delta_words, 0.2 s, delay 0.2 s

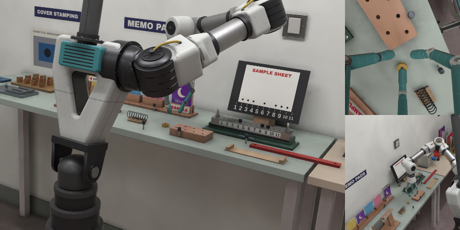R 34 449 1652, 0 100 0, -100 0 -1, 31, tips 0 -22 200, 19 11 200, -19 11 200. Base. Camera 530, 2 27 96, 100 -7 0

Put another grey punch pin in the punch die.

R left 94 down 14 near 4 cw 4 close 1t500500500i500500500m500500500 B500500500
